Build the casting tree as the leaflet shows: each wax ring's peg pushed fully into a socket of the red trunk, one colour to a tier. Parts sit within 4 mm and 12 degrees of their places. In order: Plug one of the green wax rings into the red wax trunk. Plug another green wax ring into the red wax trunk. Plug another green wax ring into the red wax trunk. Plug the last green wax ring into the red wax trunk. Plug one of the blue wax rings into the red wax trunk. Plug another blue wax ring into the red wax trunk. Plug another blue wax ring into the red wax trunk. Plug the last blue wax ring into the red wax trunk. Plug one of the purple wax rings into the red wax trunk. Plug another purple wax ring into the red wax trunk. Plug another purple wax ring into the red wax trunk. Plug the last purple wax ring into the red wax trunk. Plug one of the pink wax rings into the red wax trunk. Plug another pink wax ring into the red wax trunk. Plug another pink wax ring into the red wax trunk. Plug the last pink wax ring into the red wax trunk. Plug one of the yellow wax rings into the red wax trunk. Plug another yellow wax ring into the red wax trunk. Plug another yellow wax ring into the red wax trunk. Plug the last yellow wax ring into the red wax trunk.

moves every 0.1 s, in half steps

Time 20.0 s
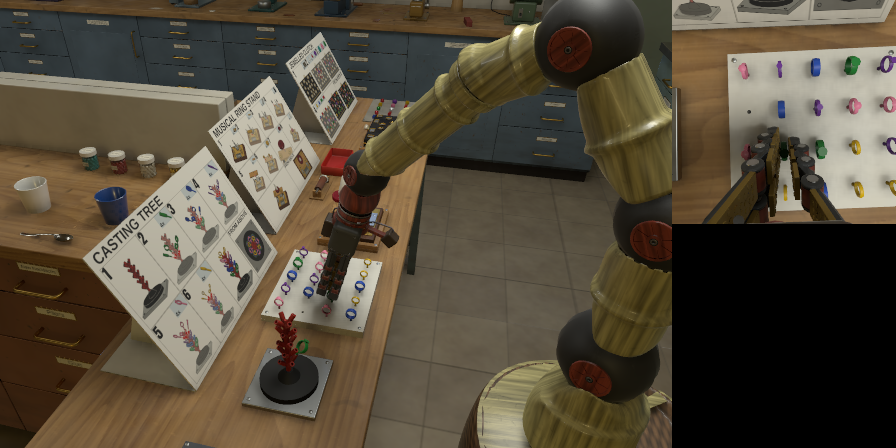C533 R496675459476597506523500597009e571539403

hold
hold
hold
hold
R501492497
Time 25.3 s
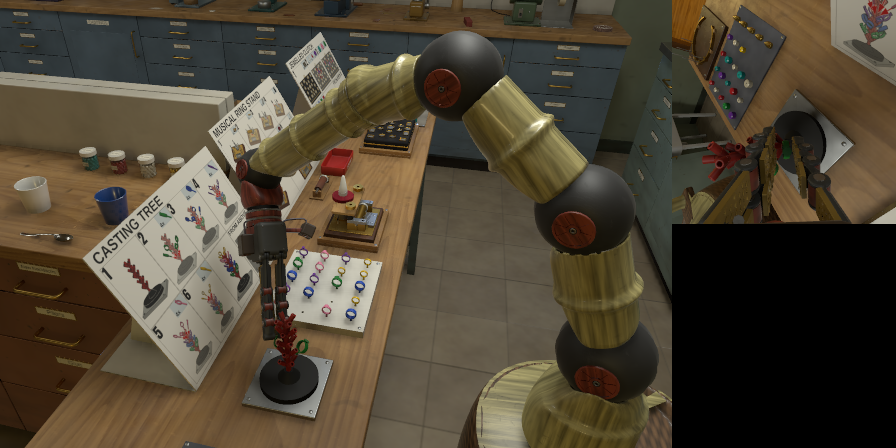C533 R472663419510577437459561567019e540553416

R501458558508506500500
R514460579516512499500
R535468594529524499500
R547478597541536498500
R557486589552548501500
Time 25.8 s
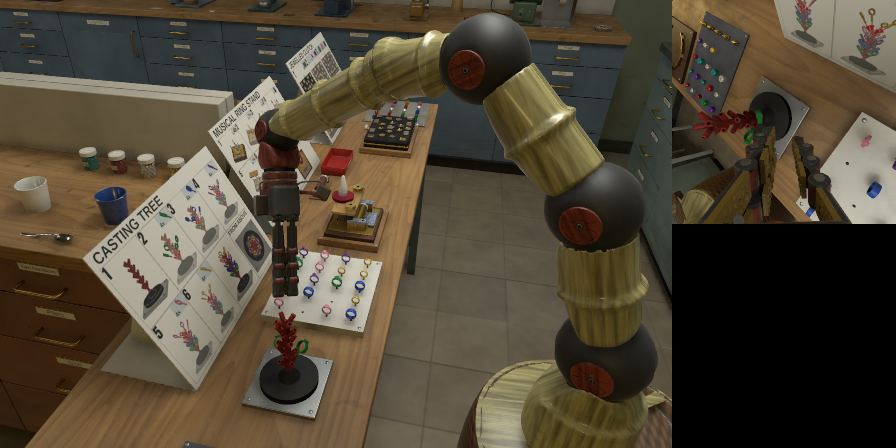C533 R477655439502587451472548583019e550547416

R561496582556554506500
R564506579555556510500
R565516582550554514500
R563534581540544513500
R557548575529532512500
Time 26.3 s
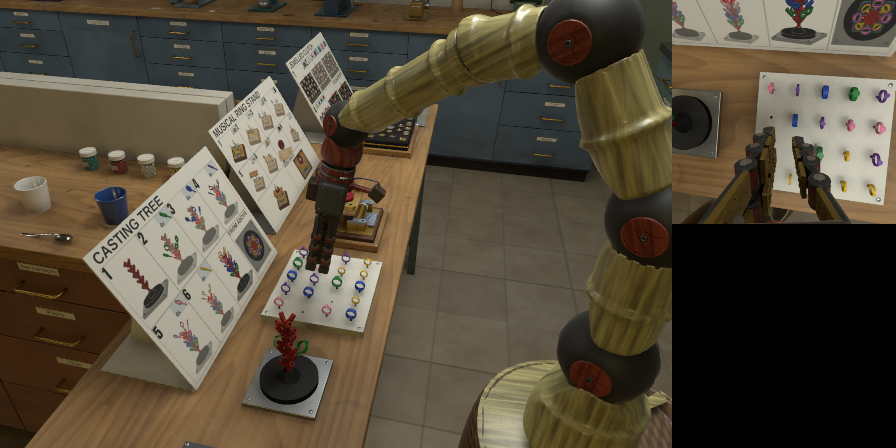C533 R493658461480598495513507599019e572537403

R541556558519520507500
R526554538511512503500
R514538517
R508522504
R504506499503500501500
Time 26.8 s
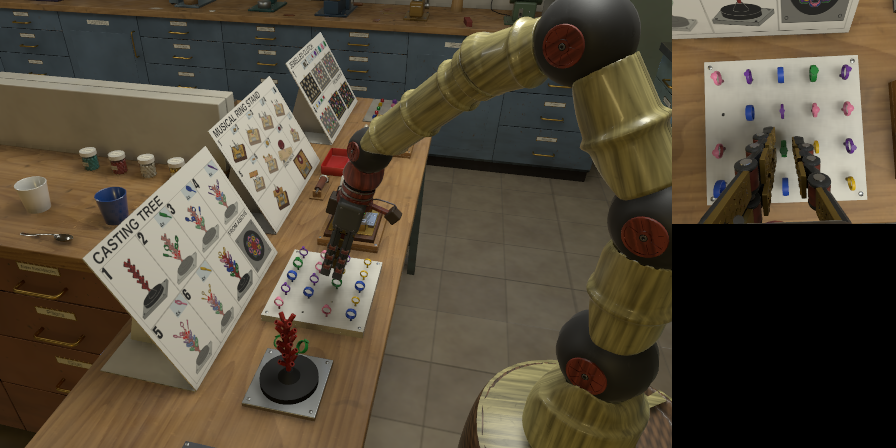C533 R499670470476597506523500597019e572539406

hold
hold
hold
hold
hold
R501504497
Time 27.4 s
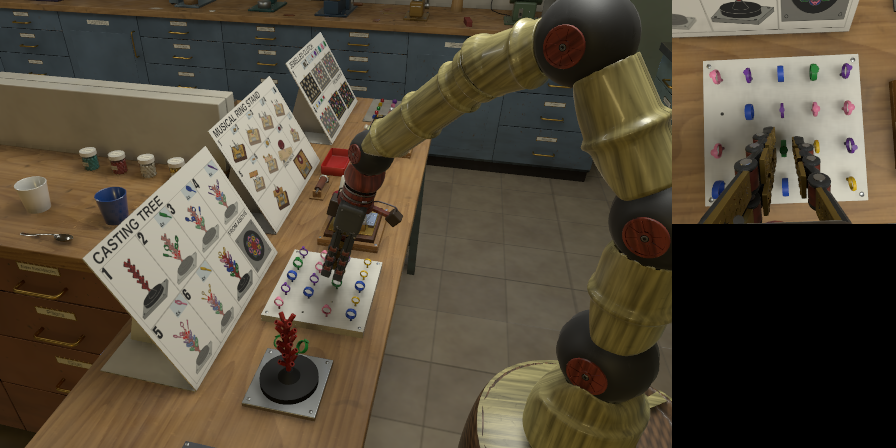C533 R499670470476597506523499597019e572539406

R501510497
R501516497
R501516497
R501512497
R501504497
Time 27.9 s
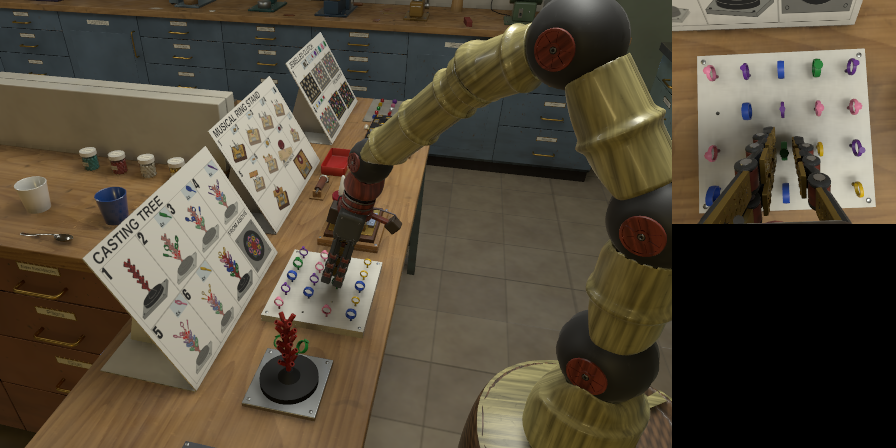C533 R499675470476597506523500597019e570540407

R502500499
hold
hold
R501496497500500500481
hold
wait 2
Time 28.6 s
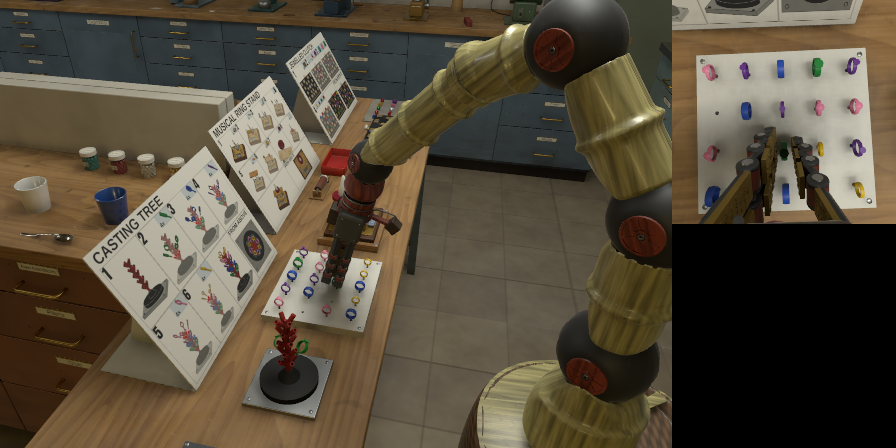C533 R499675470476597506523500597014e570541408

hold
hold
hold
hold
hold
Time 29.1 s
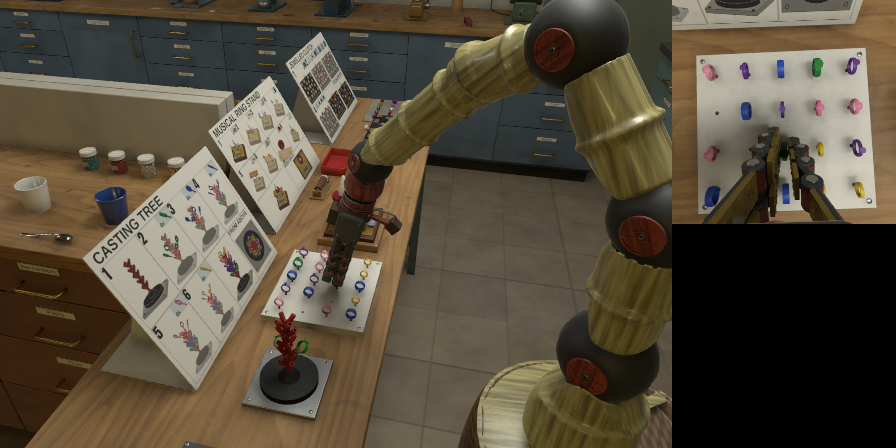C533 R499675470476597506523500597009e570541408

hold
R501492497
R501484497
R501468497500502500500
R500456494
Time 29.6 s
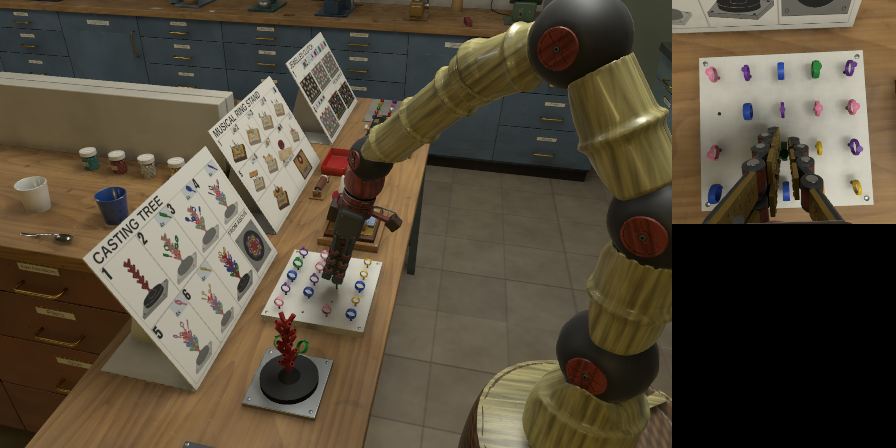C533 R499672470476597506523499597009e571540406

R492444480501502497500
R482438462505506494500
R467440439505512490500
R455452422508516485500
R449464422512520484500
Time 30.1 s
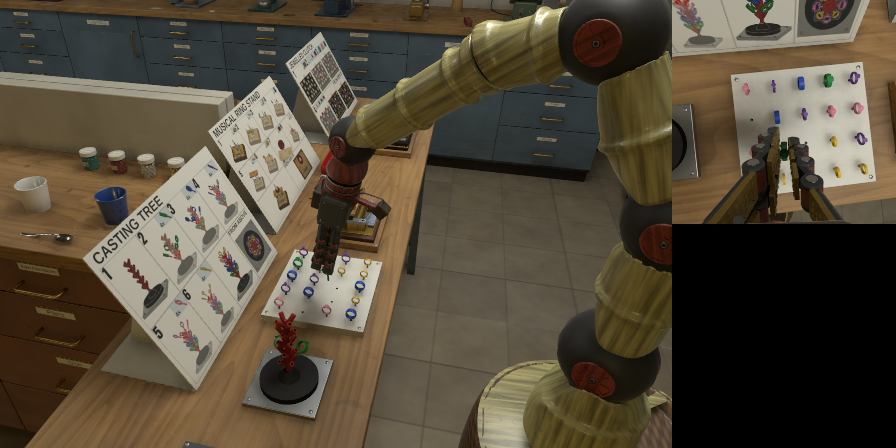C533 R492658459483598512531494595009e574536397

R450474425514524483500
R451480429515528481500
R449480430519532480500
R445482425525536478500
R440482420530538476500
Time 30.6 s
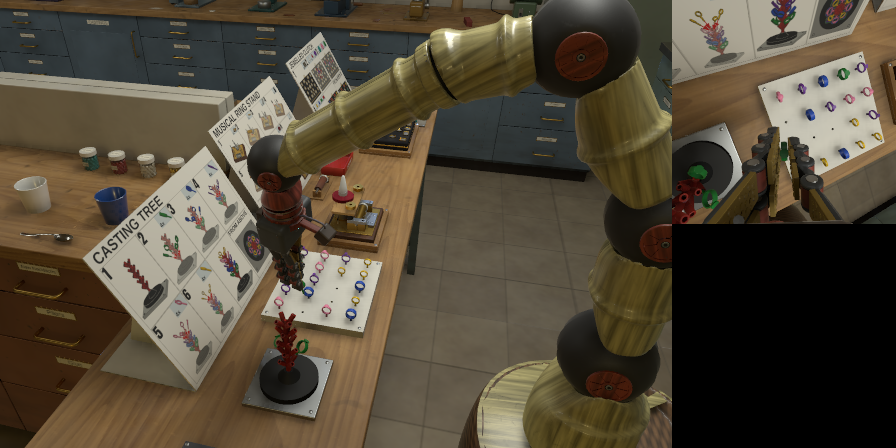C533 R479653440506595530551472581009e562538391

R434484409537540476500
R432488402539542477500
R439496397536536482500
R454506399529526487500
R482520409520518492500
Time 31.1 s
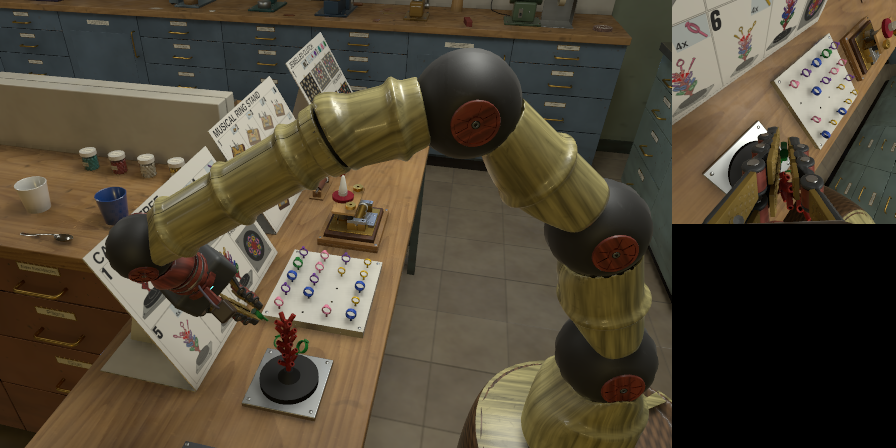C533 R462651414534579551564441548009e533550380

R510532424511512495500
R528540449505508496500
R533538471
R526530490500502500500
R515516502
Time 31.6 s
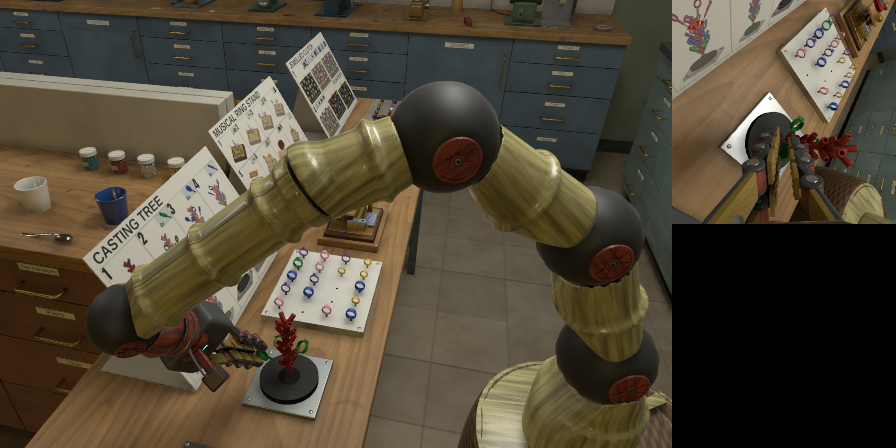C533 R466660402540574554565436540009e528555374

R506504505
hold
hold
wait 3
R503496503
hold
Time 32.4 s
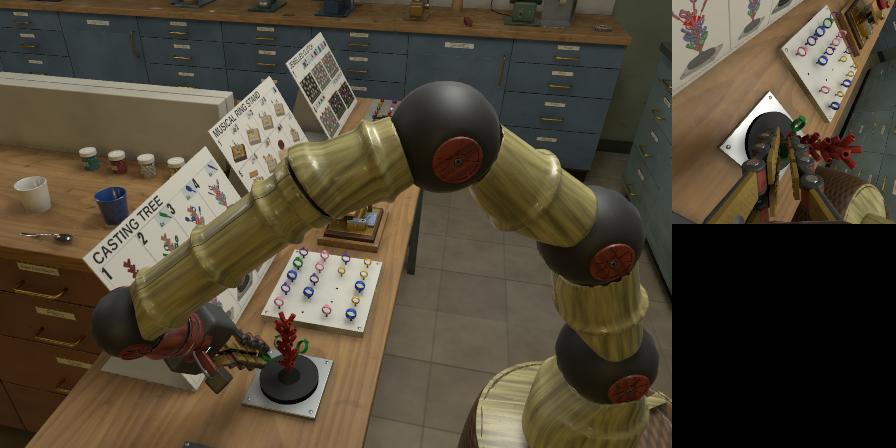C533 R467661402540574554565436540009e529555374

hold
R505498503
hold
hold
R504500505
R506502506
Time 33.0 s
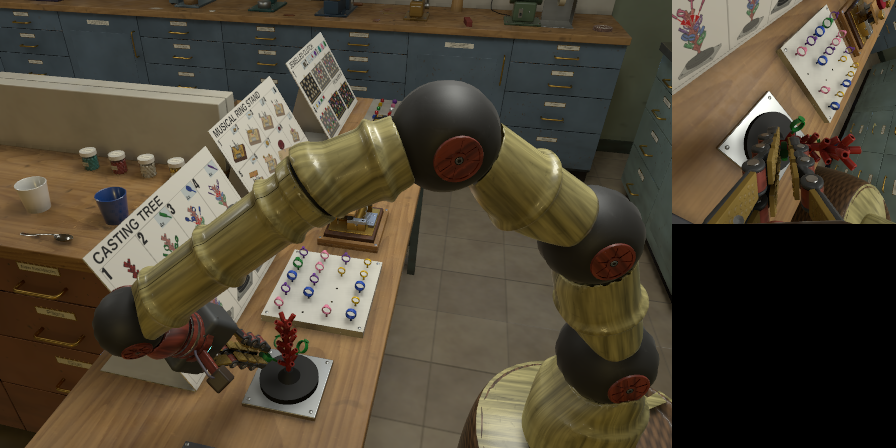C533 R467662403540574554565436540009e529555374

R508504506
R508502504
R508502504
R506502505
hold
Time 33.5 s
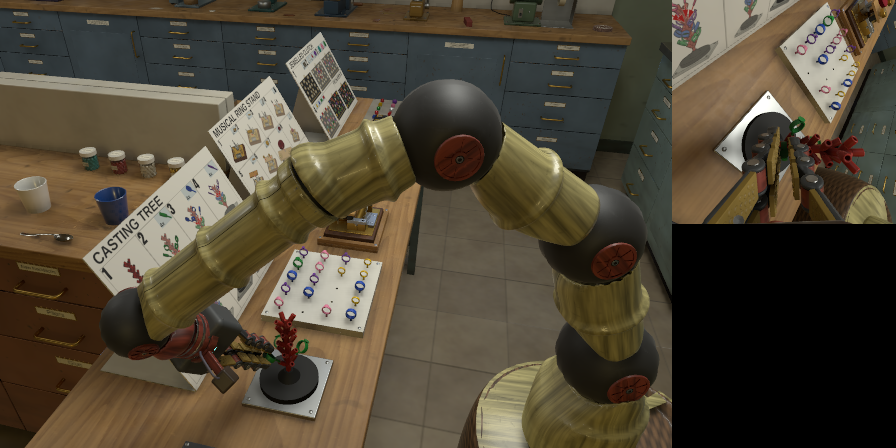C533 R468663403540574554565436540009e529555375

hold
R503498501
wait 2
R508502504
R510506505
R511506507
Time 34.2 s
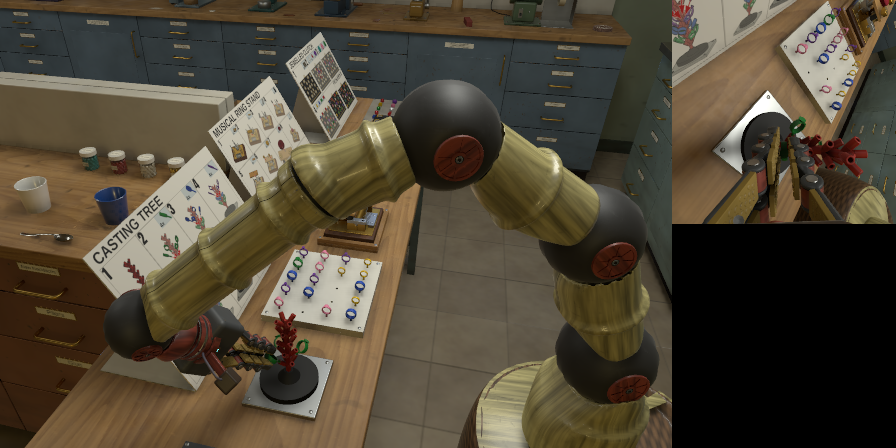C533 R469664404540574554565436540009e529555375

R508504506
R506502505
hold
hold
R505500503500500500510
R503498501
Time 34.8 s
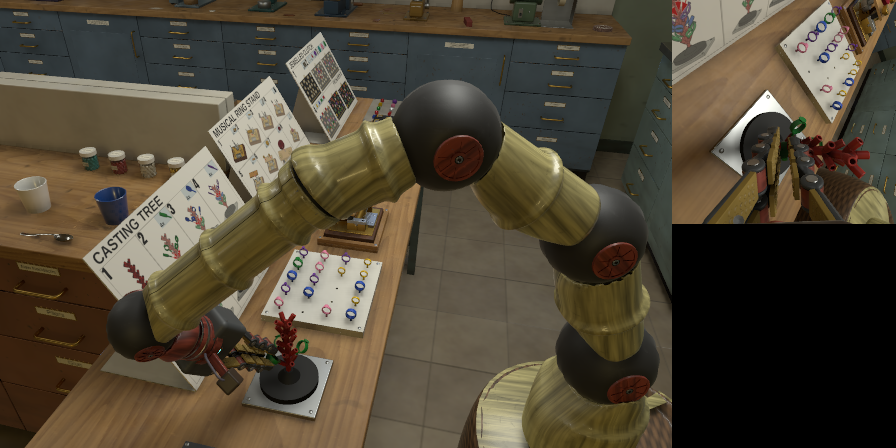C533 R469665404540574554565436540009e529555375

hold
hold
hold
hold
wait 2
R499492498
